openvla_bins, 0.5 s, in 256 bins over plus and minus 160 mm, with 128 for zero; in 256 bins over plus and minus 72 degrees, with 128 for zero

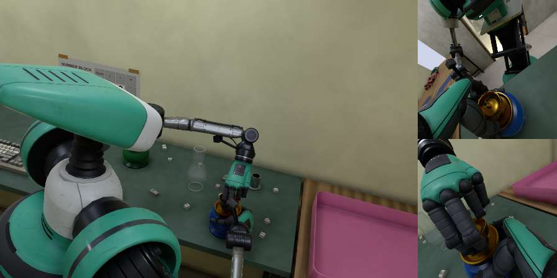R 68 257 1199, -52 4 86, 84 -19 51, 96, tips 16 -19 118, 23 99 126, 5 102 127, -12 101 122, -28 99 105. L 69 203 1166, -9 86 50, 30 -45 84, 61, tips 16 -7 124, 23 -84 125, 5 -82 125, -10 -43 56, -22 -42 51. Base. Camera 868, 11 -86 -49

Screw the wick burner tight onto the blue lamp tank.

128 128 128 128 128 128 239 128 128 128 128 128 128 128 128 128 128 128 128 128 128 128 129 127 132 129 128 127 121 128 128 128 128 128 128 128 129 128 128 128 128 128 128 128 128 128 128
